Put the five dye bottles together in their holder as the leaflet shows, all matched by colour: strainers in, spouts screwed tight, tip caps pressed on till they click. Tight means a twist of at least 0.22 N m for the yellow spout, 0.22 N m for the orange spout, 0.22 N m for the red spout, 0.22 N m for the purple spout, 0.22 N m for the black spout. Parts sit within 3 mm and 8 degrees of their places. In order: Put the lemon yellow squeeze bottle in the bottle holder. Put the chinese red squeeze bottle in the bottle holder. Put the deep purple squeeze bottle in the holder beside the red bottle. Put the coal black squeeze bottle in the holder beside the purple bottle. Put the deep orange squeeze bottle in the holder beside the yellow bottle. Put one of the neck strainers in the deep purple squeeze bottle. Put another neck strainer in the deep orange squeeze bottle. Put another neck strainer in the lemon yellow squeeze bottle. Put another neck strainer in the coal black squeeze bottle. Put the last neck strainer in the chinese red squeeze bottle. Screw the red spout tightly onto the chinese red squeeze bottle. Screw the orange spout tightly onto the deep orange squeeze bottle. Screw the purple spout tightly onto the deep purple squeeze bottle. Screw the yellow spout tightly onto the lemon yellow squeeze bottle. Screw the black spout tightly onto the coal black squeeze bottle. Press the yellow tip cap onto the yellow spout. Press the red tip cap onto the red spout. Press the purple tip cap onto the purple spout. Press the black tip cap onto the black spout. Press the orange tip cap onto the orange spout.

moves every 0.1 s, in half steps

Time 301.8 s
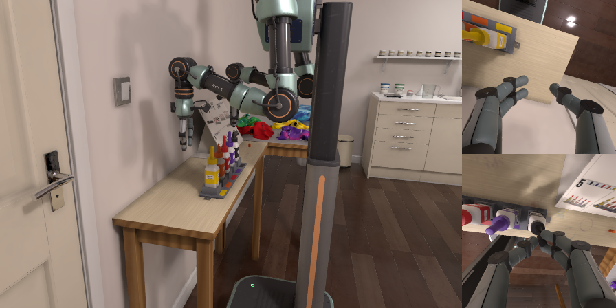C516 R506571631500600509503491600003t500490645i512511646m488509647e581525602 L465565513500600500497500400034t500526645i512475646m488475646e537529491

R503508499
R503504497
R503502499
hold
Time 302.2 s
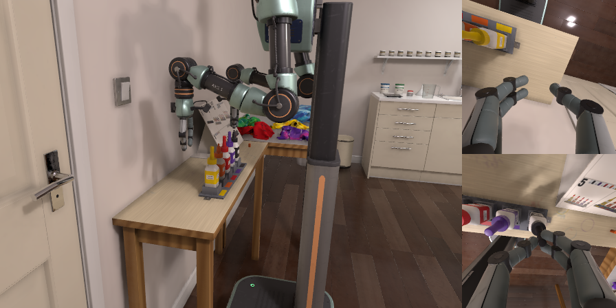C516 R506572631500600509503491600003t500491645i512511646m488509647e581525601 L465565513500600500497500400034t500526645i512475646m488475646e537529491

R502500501
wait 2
R503500499t500506498i500495499m500494498
R504502500t500507497i500494498
R504506502
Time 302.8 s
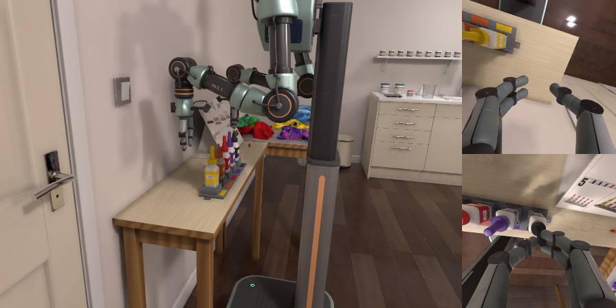C516 R506572631500600509503491600003t500491646i512511647m488509647e582525601 L465565513500600500497500400034t500526645i512475646m488475646e537529491

R502508501
R500508500
R500508500
R502508501
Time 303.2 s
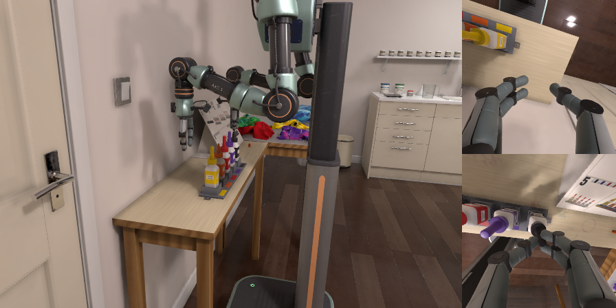C516 R506574631500600509503491600002t500491645i512511647m488509647e582525602 L465565513500600500497500400034t500526645i512475646m488475646e537529491

R503508499
R503508499
R502508501
R502506501
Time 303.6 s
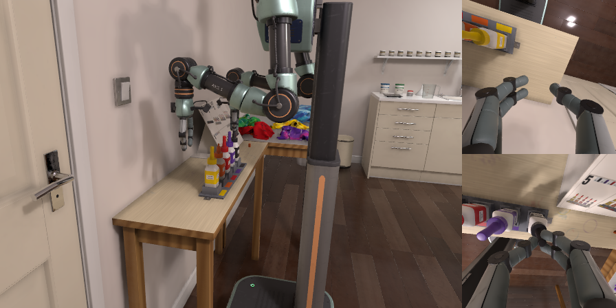C516 R506576631500600509503491600002t500491645i512511647m488509647e582525602 L465565513500600500497500400034t500526645i512475646m488475646e537529491

hold
hold
R502504501t500510496i500493498m500492497
R502508501t500511495i500492497m500491496
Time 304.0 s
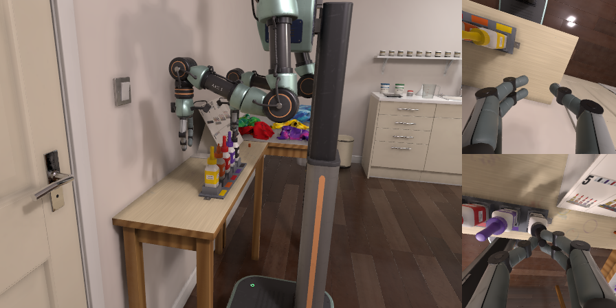C516 R506577631499600510503490599002t500491645i512511646m488509647e582525602 L465565513500600500497500400034t500526645i512475646m488475646e537529491

R503510499
R503512499
R502512501500500500500
R502512501
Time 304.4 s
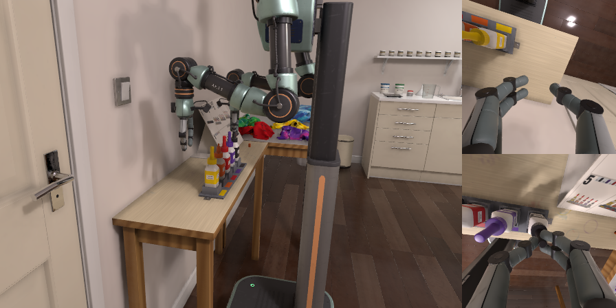C516 R506577631499599510503490599000t500492645i512510646m488508646e583525602 L465565513500600500497500400034t500526645i512475646m488475646e537529491

hold
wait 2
R502508501t500508497i500494498m500493498
Rt500500498i500501499m500501499
Rt500489500i500509500m500510500
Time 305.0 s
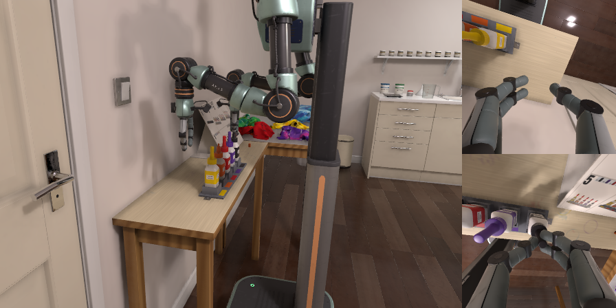C516 R506578631499599510503490599001t500491645i512510646m488509646e583525602 L465565513500600500497500400034t500526645i512475646m488475646e537529491

Rt500485501i500512501m500514501
R502504501t500485501i500513501m500514501
Rt500492501i500508501m500509501
Ri500503500m500503500
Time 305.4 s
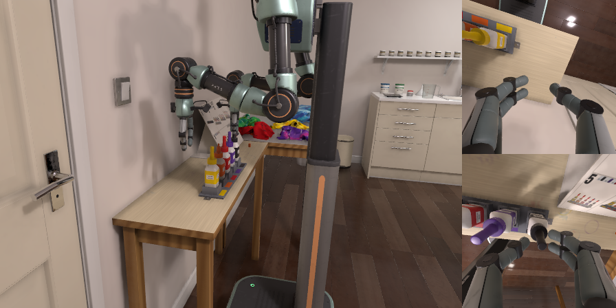C516 R506579631499600510503490599030t500476645i512523647m488523647e583525602 L465565513500600500497500400034t500526645i512475646m488475646e537529491

R503496499
R503482499
R502466501
R501450509
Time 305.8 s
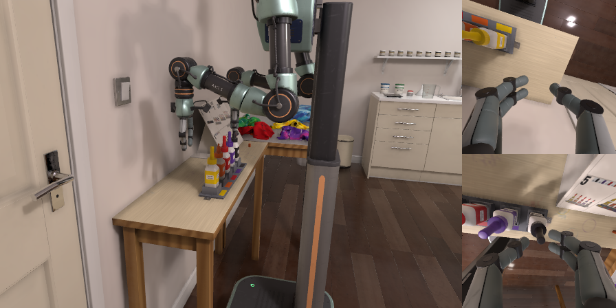C516 R507574631499600510503490599030t500476646i512523646m488523646e582525602 L465565513500600500497500400034t500526645i512475646m488475646e537529491

R500444520
R500460546
R502484571
R508512588
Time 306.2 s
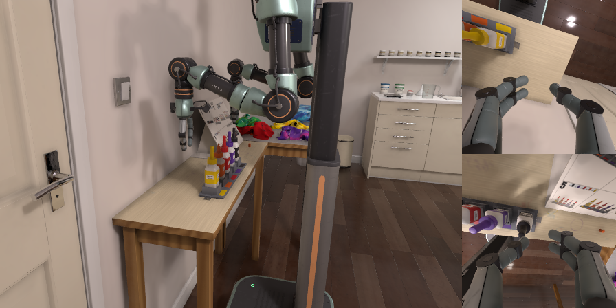C516 R506567640499599510503490599030t500476646i512523646m488523646e583526622 L465565513501600500497500400034t500526645i512475646m488475646e537529491

R510534593
R513548591499504502500
R517554588499510502500
R520554585498516499500
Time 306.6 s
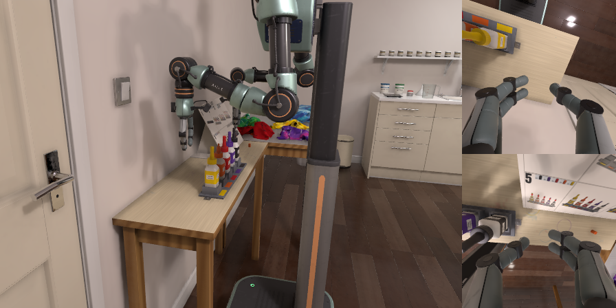C516 R510578663500600509508491599030t500476646i512523646m488523646e588515652 L465565514500600500497500400034t500526645i512475646m488475646e537529491

R522554586498522499500
R526554587500522500500
R529552589500520500500
R532548588499514502500
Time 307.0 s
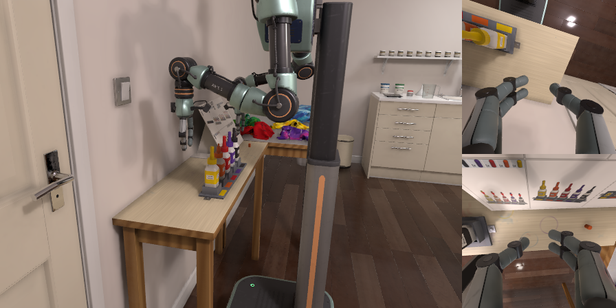C516 R515590682502600508523492597030t500476646i512523646m488523646e588507664 L465565514500600500497500400034t500526645i512475646m488475646e537529491

R534546588
R537544586
R539542586
R539540586
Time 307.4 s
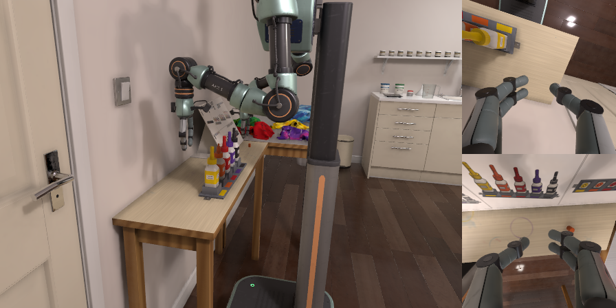C516 R523600701502600507525492597030t500476646i512523646m488523646e586503670 L465565514500600500497500400034t500526645i512475646m488475646e537529491

R540538585
R537532577
R530526561
R522518540
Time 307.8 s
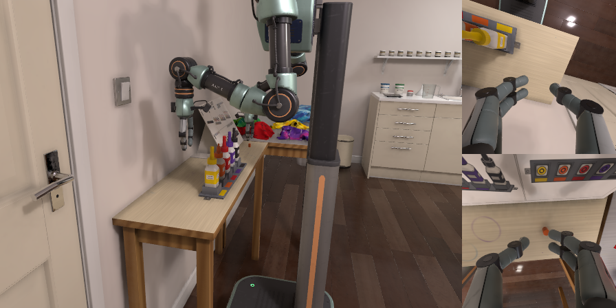C516 R530607717501600507525493597030t500476646i512523646m488523646e581504671 L465565514500600500497500400034t500526645i512475646m488475646e537529491

R516510524
R509502508
hold
hold
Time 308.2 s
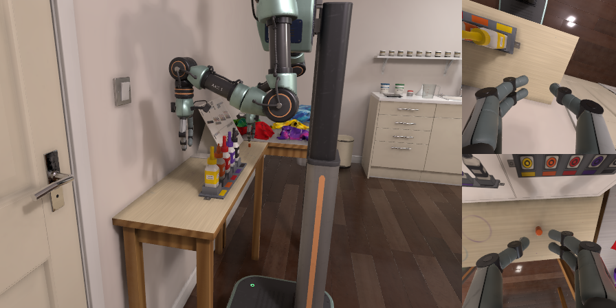C516 R531608719501600508525492597030t500476646i512523646m488523646e579505671 L465565514500600500497500400034t500526645i512475646m488475646e537529491

hold
R501498498
Rt500503500i500497500m500497500
R498508499t500505498i500497499m500497499
R496518498501500498500t500502500i500498500m500498500
R496530498t500505498i500497499m500497499
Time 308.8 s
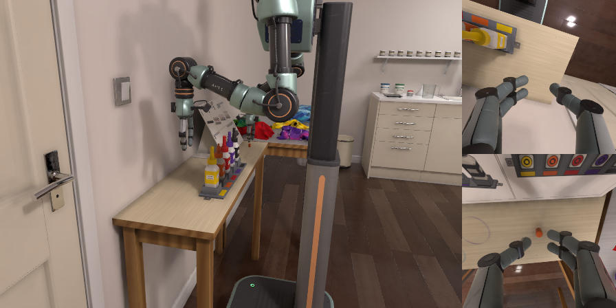C516 R531611719502600508524492597024t500479645i512521646m488520646e577507670 L465565514500600500497500400034t500526645i512475646m488475646e537529491

R499538497t500499501i500499501m500500501
R501530498t500503499i500497499m500497499
R502518496t500498501i500501501m500501501
R502506496
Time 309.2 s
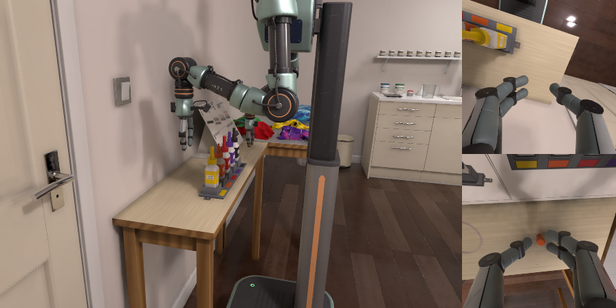C516 R531618719502600508524492597021t500481645i512519646m488519646e571511667 L465565514500600500497500400034t500526645i512475646m488475646e537529491

R501500498m500501501
hold
hold
R503498499t500503500i500496500m500496500
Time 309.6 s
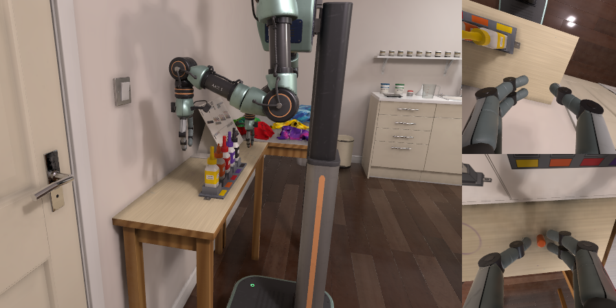C516 R530618719502600508524492597024t500479645i512520647m488520647e571511667 L465565514500600500497500400034t500526645i512475646m488475646e537529491

R503500499t500505500i500495500m500494500
Ri500495500
Rt500505500i500494500m500494500
Rt500505500i500494500m500494500
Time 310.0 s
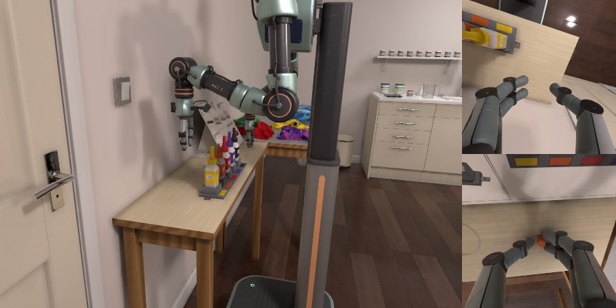C516 R531618719502600508524492597012t500485645i512514647m488514647e571511667 L465565514500600500497500400034t500526645i512475646m488475646e537529491

Rt500505500i500494500m500494500
Rt500505500i500494500m500494500
Rt500502500i500494499m500494499
Ri500498499m500498499
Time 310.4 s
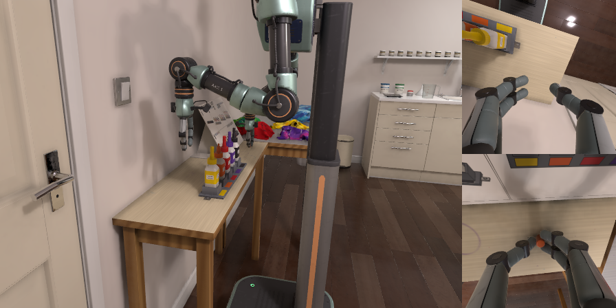C516 R531618719502600508524492597005t500487646i512509647m488509647e571511667 L465565514500600500497500400034t500526645i512475646m488475646e537529491

R503496497t500505498i500497498m500496498
R500484496m500497498
R492468488t500506498i500496499m500496499
R473458462500496500500i500497499
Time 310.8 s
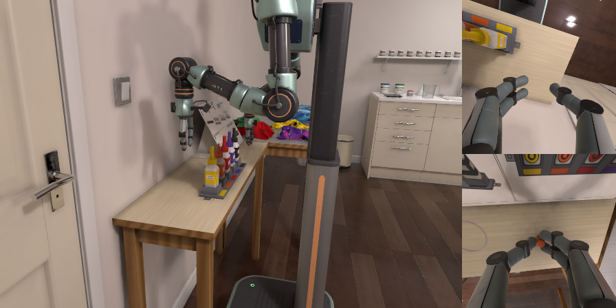C516 R529614718503600508524491597003t500489646i512509647m488509647e574510668 L465565514500600500497500400034t500526645i512475646m488475646e537529491

R456458435500494500500
R447456421499492502500
R443454415499490502500
R444452413500488500500
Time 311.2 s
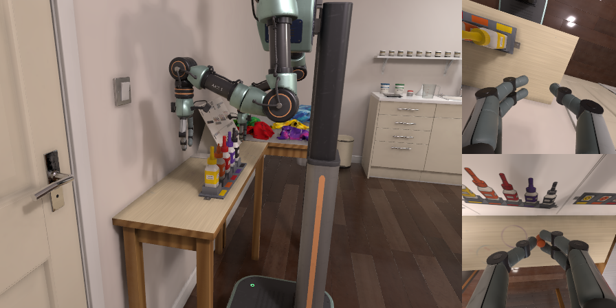C516 R517605701501600509517491598003t500489646i512509647m488509647e580509666 L465565514500600500497500400034t500526645i512475646m488475646e537529491

R444452413500488500500
R446452414500488500500
R449452415500486500500
R449450415499486502500
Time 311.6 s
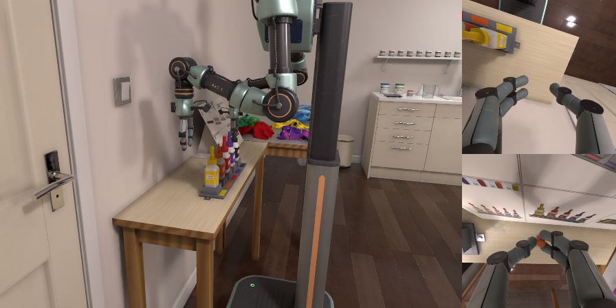C516 R506594682500600509508491599003t500489646i512509647m488509647e580514660 L465565514500600500497500400034t500526645i512475646m488475646e537529491

R450448413499486502500
R450448413500486500500
R450448413500486500500t500505498m500495498
R450448413500486500500
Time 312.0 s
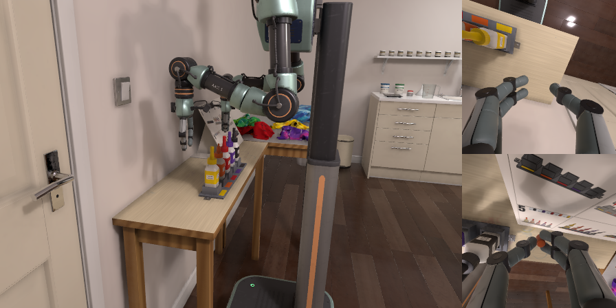C516 R494583664498600509497491600003t500489646i512509647m488509647e575522647 L465565514500600500497500400034t500526645i512475646m488475646e537529491

R452450414500486500500
R452452414500488500500
R453454417501490498500
R454458424500492500500
